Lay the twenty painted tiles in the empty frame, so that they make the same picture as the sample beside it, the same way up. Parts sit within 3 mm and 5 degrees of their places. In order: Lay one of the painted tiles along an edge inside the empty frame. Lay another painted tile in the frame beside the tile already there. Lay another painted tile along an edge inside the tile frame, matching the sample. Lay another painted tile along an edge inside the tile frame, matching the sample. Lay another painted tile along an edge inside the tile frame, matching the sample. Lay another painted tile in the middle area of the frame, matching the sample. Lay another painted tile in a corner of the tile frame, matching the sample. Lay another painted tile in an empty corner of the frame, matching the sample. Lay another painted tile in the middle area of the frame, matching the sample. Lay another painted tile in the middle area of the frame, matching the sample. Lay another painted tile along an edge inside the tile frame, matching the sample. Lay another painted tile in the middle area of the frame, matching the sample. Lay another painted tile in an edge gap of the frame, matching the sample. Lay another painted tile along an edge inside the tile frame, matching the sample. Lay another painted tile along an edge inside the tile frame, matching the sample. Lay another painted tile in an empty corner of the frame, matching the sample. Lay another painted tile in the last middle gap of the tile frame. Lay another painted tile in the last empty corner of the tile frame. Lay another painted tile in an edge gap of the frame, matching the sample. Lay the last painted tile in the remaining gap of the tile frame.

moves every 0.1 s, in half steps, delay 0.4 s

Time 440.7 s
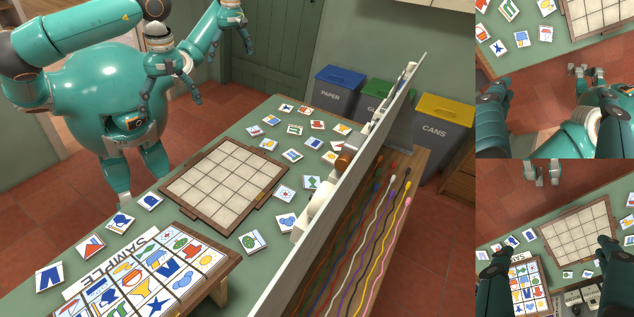C543 R459594404500600500585500552126t500425646i512574647m488574647e390558389 L496592479499600500415499448126t500575645i512426647m488426647e494567547

hold
B501500504
B503499513
B507499526
B510499539
B513498551
B516498560
B518498567
B519498571
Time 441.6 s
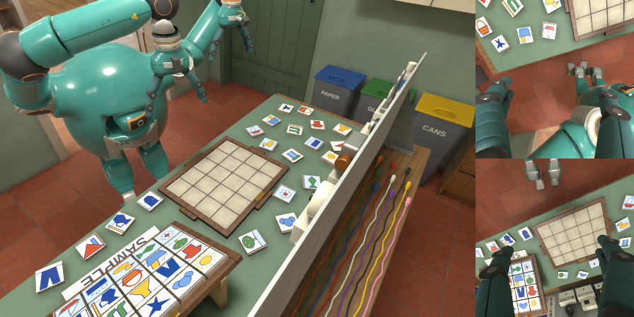C543 R466593407500600500581500558126t500425646i512574647m488574647e398558387 L497592485500600500419499442126t500575645i512426647m488426647e490567552

B519498574
B519498575
B519498573
B518498568
B516499560
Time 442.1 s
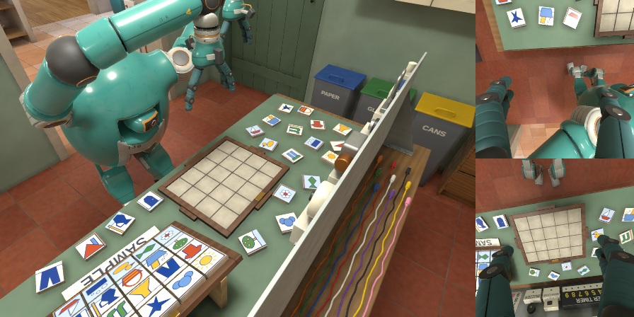C543 R488594421500600500564500577126t500425646i512574647m488574647e427558385 L499592505500600499436499423126t500575645i512426647m488426647e475567568

B513499551
B510499541
B507499530
B504499516
hold
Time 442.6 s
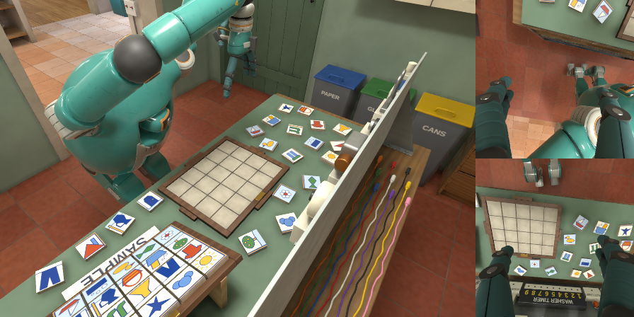C543 R506594440500600500543500590126t500425646i512574647m488574647e455558390 L496592524500600499457499410126t500575645i512426647m488426647e456567579

hold
hold
hold
hold
R512514495500490500500t500503500i500497500m500497500 L514514497t500497500i500504500m500504500
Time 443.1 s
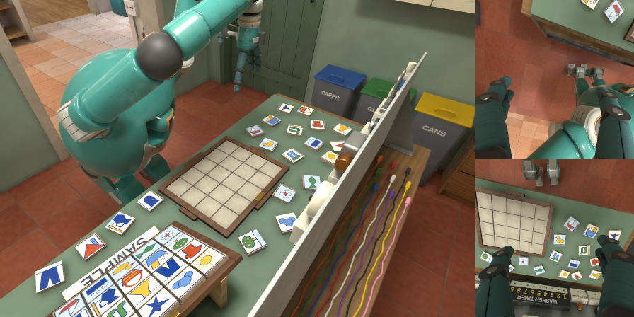C543 R509594445500600500538500593126t500425646i512574647m488574647e461558392 L494592528500600499462499408126t500575645i512426647m488426647e452567581

R527534488500478500500t500512500i500489500m500489500 L534534494t500488500i500512500m500512500
R553564478500462500500i500488500m500488500 L561562486t500488500i500512500m500512500
R574590469500446500500t500510499i500489499m500489499 L585586478t500490500i500511500m500511500
R593616459500432500500t500507499i500490499m500490499e544576497 L606608469t500493500i500511500m500511500
R601628455500424500500t500506500i500489500m500489500e542584505 L614618462500498498500t500494500i500511500m500511500
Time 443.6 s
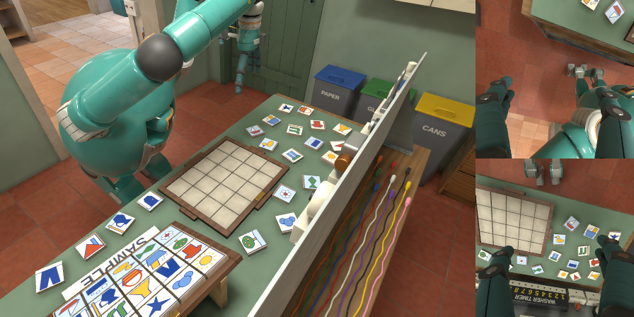C543 R511597444500600500530500595123t500429646i512569647m488569647e463560391 L497596527500600499462499408123t500571646i512431647m488431647e454568581

R582610464500436500500t500506500i500488500m500488500e535572512 L596600465500496498500t500494500i500511500m500511500
R558580476500454498500t500506500i500494500m500494500 L570570471500494498500t500494500i500509500m500509500e611614488
R545562481500464498500t500507500i500495500m500495500 L556554474500494498500t500493500i500504500m500504500e587596480
R543560481500466498500t500508500i500496500m500496500 L552550472500496498500t500492500i500503500m500503500
R545562481500466498500t500499500i500497500m500497500 L566552465500494498500t500501500e561554462
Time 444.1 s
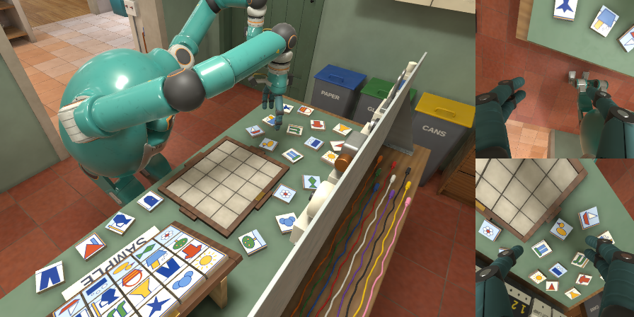C543 R534626434499600500472500596092t500443646i512551647m488551647e474580392 L523623519499600500463499407091t500557646i512449647m488449647e482582579

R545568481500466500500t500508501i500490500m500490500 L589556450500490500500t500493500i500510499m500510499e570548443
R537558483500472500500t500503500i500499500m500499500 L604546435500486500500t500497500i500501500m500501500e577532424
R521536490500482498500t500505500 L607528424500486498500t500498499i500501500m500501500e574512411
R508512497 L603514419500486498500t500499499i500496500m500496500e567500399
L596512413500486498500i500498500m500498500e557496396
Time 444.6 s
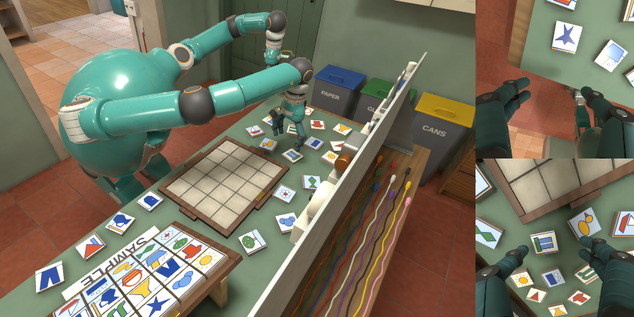C543 R547644429500600500442500582078t500449646i512544647m488544647e479593399 L541638510499600499469499405078t500551646i512456647m488456647e503602570

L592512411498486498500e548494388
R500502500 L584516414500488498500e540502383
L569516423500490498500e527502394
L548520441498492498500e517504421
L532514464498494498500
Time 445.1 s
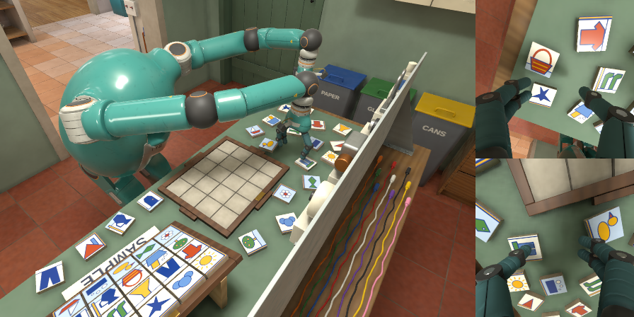C543 R549648427500600500436500577073t500454646i512544647m488544647e480596402 L566644489499600500480500402074t500547645i512455647m488455647e518604548

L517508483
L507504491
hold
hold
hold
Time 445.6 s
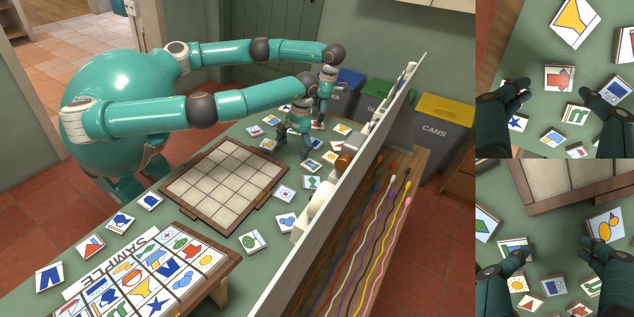C543 R550648427500600500436501577074t500454646i512544647m488544647e480596402 L580648473499600500488500401074t500546645i512455647m488455647e525604521

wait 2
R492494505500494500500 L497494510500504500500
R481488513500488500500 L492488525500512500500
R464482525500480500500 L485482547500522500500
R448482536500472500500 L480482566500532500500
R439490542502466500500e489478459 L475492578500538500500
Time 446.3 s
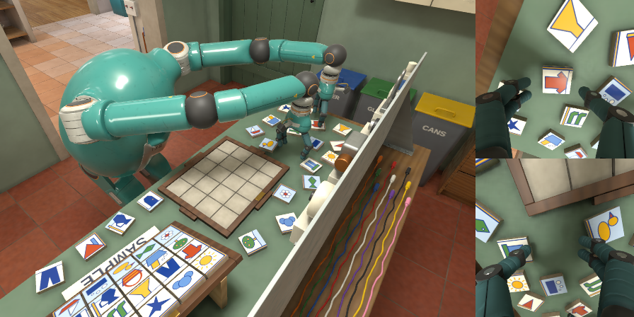C543 R549648428500600500436500577074t500454646i512544647m488544647e480596401 L581648473500600500487500401074t500546645i512455647m488455647e525604522

R437504544502464502500e492484470 L473506580500540500500
R448512536500470502500 L479514568500534500500
R464516525500480502500 L485518547500524502500
R479512513500488500500 L494512526500512500500
R490508505 L497508512500506500500
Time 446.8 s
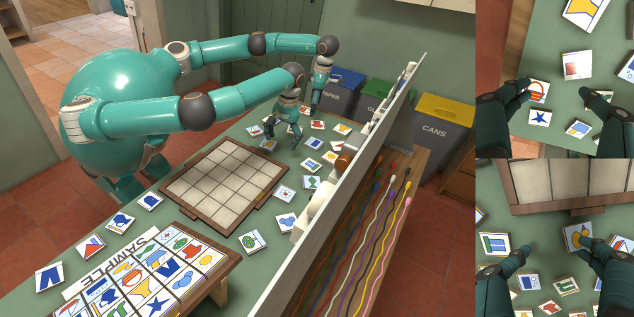C543 R539645435501600500421501562074t500454646i512545647m488545647e478591392 L576645487500600500465500406074t500546645i512455647m488455647e522603536

hold
R500502500
hold
hold
hold
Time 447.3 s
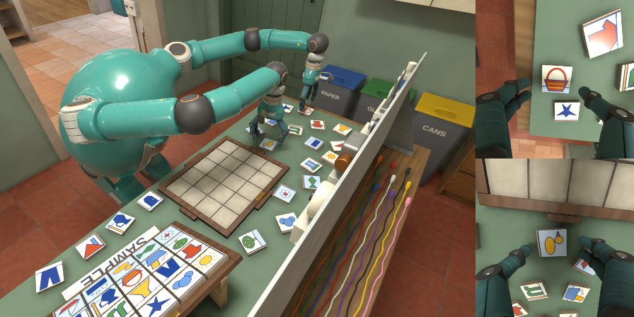C543 R530648441501600500412501547074t500454646i512545647m488545647e477591388 L573648498500600500447500415074t500546645i512455647m488455647e518604548

R502500500
R504500498
R506504498500498500500
R508506497
R506508498
R502510498
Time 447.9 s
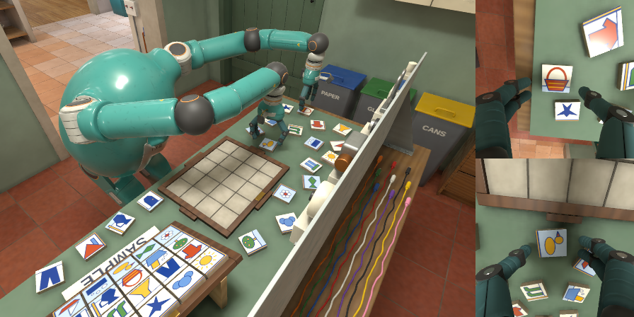C543 R530648441500600500412500547074t500454646i512545647m488545647e477591389 L573648498500600500447500415074t500546645i512455647m488455647e518604548

R500512500
R500512500
R500512500
R500512500
R500510500
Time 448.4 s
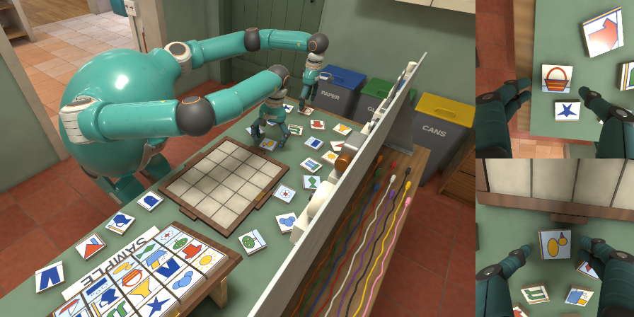C543 R531651440500600500411500546074t500454646i512545647m488545647e477593389 L573648498500600500447500415074t500546645i512455647m488455647e518604548

R500508500
R500506500
R500504500
R500504500
R500504500
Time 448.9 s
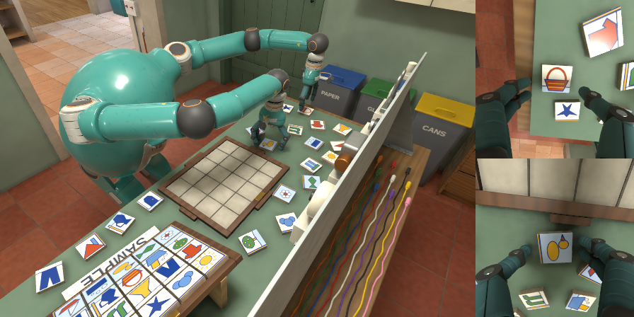C543 R531654440500600500411500546074t500454646i512545647m488545647e478594389 L573648498500600500447500415074t500546645i512455647m488455647e518604548

R500506500
R500500500
hold
hold
hold
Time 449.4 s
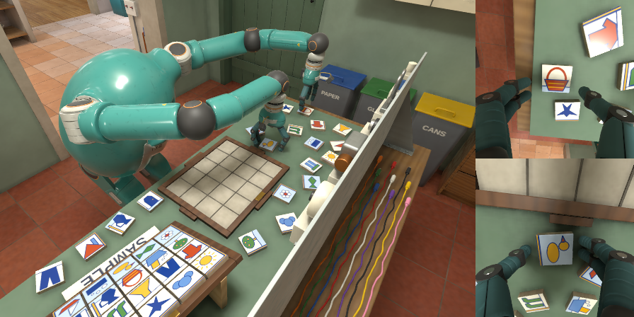C543 R531655440500600500411500546074t500454646i512545646m488545646e478595388 L573648498500600500447500415074t500546645i512455647m488455647e518604548

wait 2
R500498500t500502500i500496500m500496500
R500496500502500500500t500503500i500495500m500495500
Rt500504500i500495500m500495500
Rt500504500i500495500m500495500
Rt500504500i500495500m500495500
Rt500505500i500495500m500495500
Rt500505500i500495500m500495500
Rt500505500i500495500m500495500
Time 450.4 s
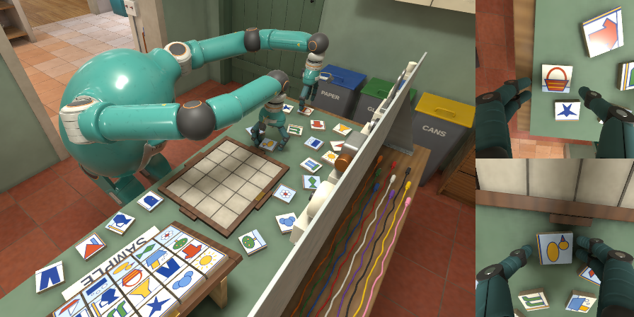C543 R531654440500600501411500546066t500457646i512540646m488540646e478595388 L573648498500600500447500415074t500546645i512455647m488455647e518604548

Rt500505500i500495500m500495500
Rt500502500i500495500m500495500
Rt500503499i500499500m500499500
Rt500506498i500497499m500497499
R500492500t500510498i500495499m500495499
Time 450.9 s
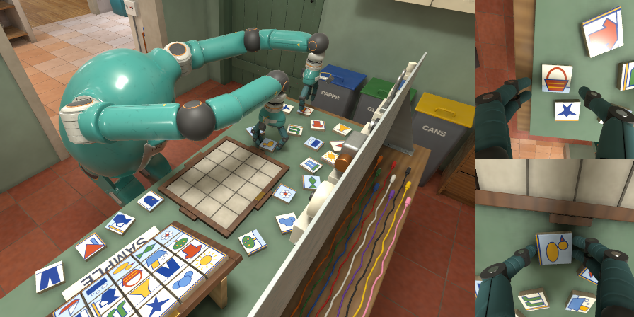C543 R531654440500600501411500546053t500464646i512533647m488533647e478595388 L573648498500600500447500415074t500546645i512455647m488455647e518604548

R500480500t500508499
R496468496500510502500t500508499i500493499m500493499
R487462493500522502500
R475464488500540500500
R465468482500558500500e482466465
R456474477500576502500
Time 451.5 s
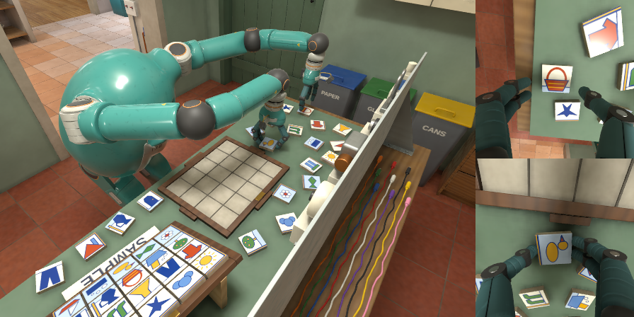C543 R531651440500600501412500547051t500465645i512533647m488533647e477593388 L573648498500600500447500415074t500546645i512455647m488455647e518604548

R448480474500590504500
R446488474500594504500e473472454
R446494474500594504500e469468456
R446496474498594504500
R446500472498596504500
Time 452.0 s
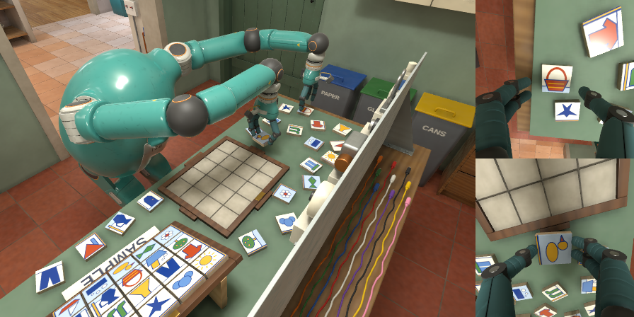C543 R522643436500600501447499585051t500465645i512533647m488533647e472585378 L573648498500600500447500415074t500546645i512455647m488455647e518604548

R446500472498596502500
R446500474498594502500e464470466
R446500474500594504500e462468471
R446498474500594504500e460472469
R446500472498594504500e460474471
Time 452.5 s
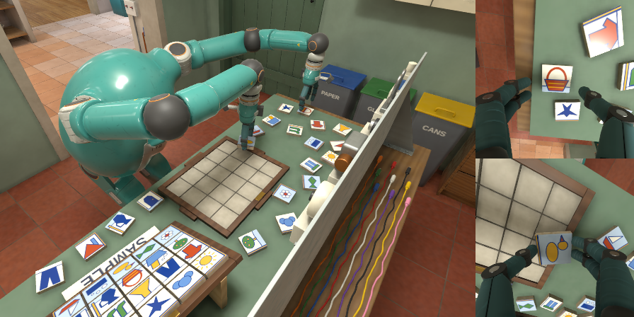C543 R507642428499600501534499594051t500465645i512533647m488533647e463578366 L573648498500600500447500415074t500546645i512455647m488455647e518604548

R446502472498596504500e458474473
R446506474498596506500e458476475
R446508474496594506500e460480477
R450510473496588504500e460482479
R454512477498580504500e463486481
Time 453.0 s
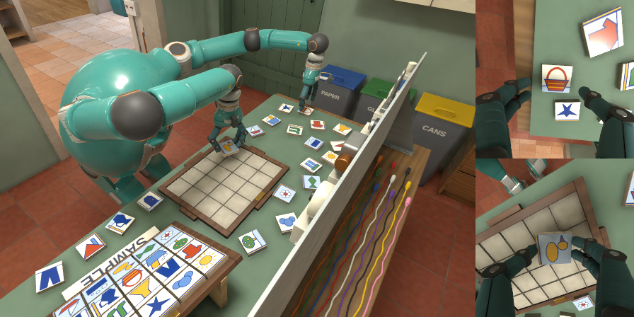C543 R492642421498600502594501534051t500465645i512533647m488533647e452570357 L573648498500600500447500415074t500546645i512455647m488455647e518604548

R463512483498562504500e473492484
R475512488498544502500e483494491
R487510493498526500500
R494506496500512502500
hold
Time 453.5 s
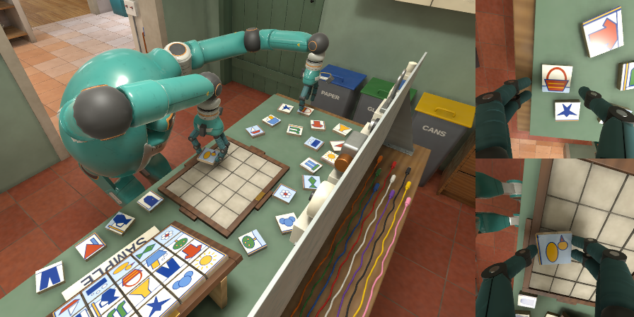C543 R479645414496600503589505455051t500465645i512533647m488533647e442566352 L573648498500600500447500415074t500546645i512455647m488455647e518604548

R500500500500500500500
hold
hold
hold
R506504502
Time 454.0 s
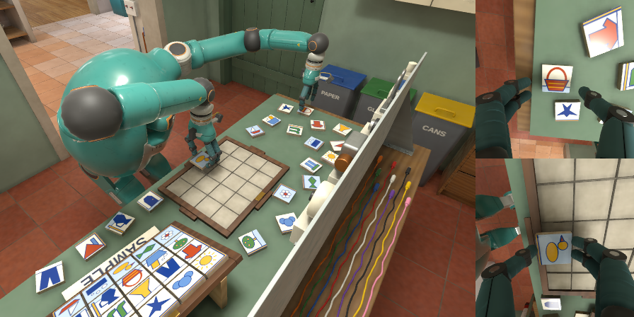C543 R476646413496600503580505440051t500465645i512533647m488533647e440566351 L573648498500600500447500415074t500546645i512455647m488455647e518604548

R512508505
R512510505
R510510503
R504512502
R500516500
R500514500
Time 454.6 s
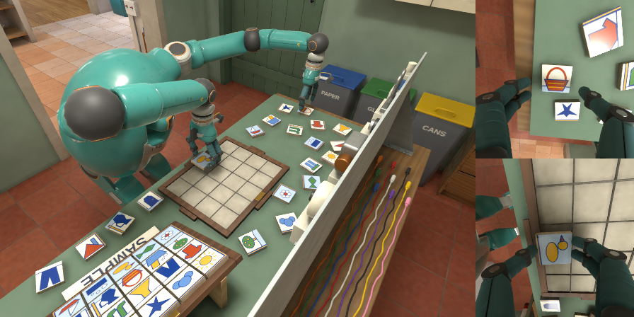C543 R478648413496600503580505440051t500465645i512533647m488533647e442566352 L573648498500600500447500415074t500546645i512455647m488455647e518604548

R500508500
hold
hold
hold
Rt500504500i500497500m500497500 L500500498
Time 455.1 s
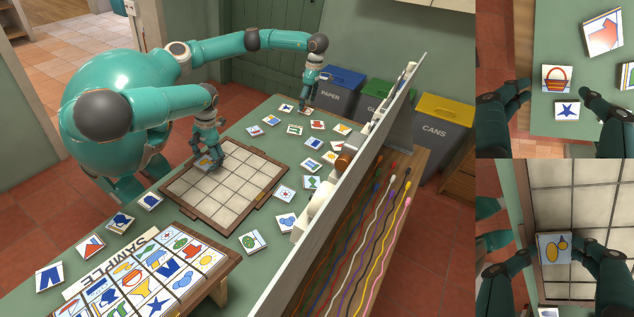C543 R479651414496600503580505440051t500465645i512533647m488533647e444568352 L573648498500600500447500415074t500546645i512455647m488455647e518604548

Rt500501500i500499500m500499500 L502502496
R500496500t500499500i500502500m500502500 L504502496
R500492500t500497500i500503500m500503500 L504500496500502500500
R500490500t500496500i500504500m500504500 L502500496
R500490498t500492500i500508500m500508500 L502502496
R502490496t500492500i500509500m500509500
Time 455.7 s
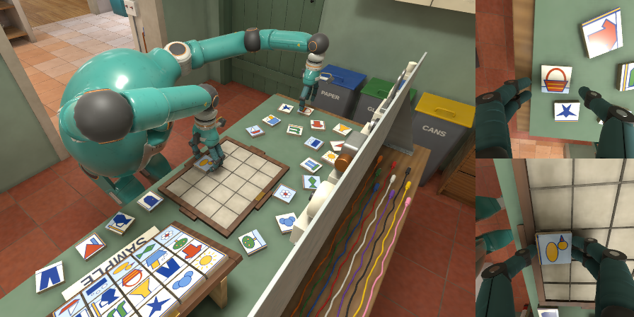C543 R478651414496600503580505440052t500464646i512533647m488533647e444568352 L573649498500600500447500415074t500546645i512455647m488455647e518604547

R504492494 L502502498
R504492494500502500500 L502502498
R503492492i500502500m500502500 L502502498
R503492492
R503492492 L500502500
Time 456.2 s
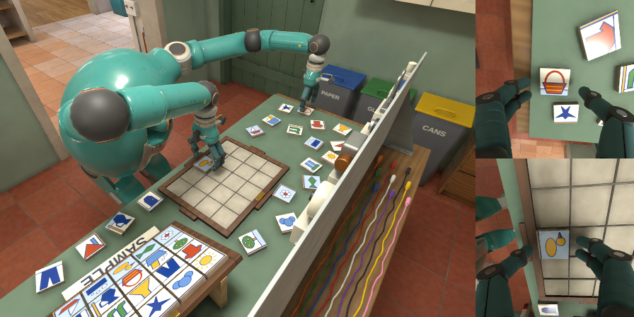C543 R479648413496600503580505440071t500455646i512543647m488543647e443567352 L574649497500600500446500416074t500546645i512455647m488455647e519604546

R506492494500502500500 L500504498
R506494494
R505496492498502500500 L502502500
R503496490
R503498490500502500500
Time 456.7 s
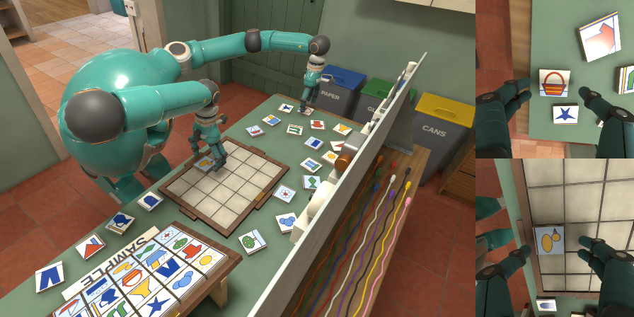C543 R480646411496600503579505439073t500454646i512545647m488545647e441567351 L574649496500600500446500416074t500546645i512455647m488455647e519604546

R505498490
R505498490500502500500 L500502500
R505498490
R505498490 L500502500
R505496490500502498500
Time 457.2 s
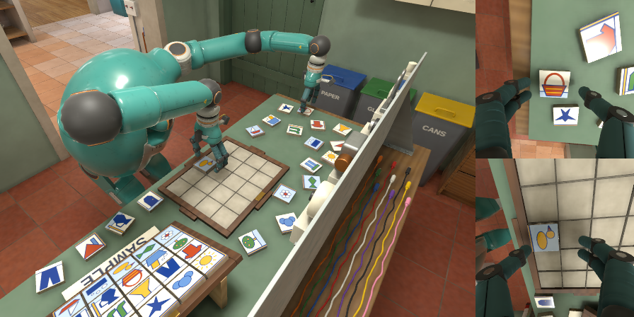C543 R481645408496600503578505438073t500454646i512545647m488545647e440567349 L574650496500600500446500416074t500546645i512455647m488455647e519605546

R503496492
R503498492498502500500 L498502500
R505498490
R505498490500502500500 L500502500
R505496490
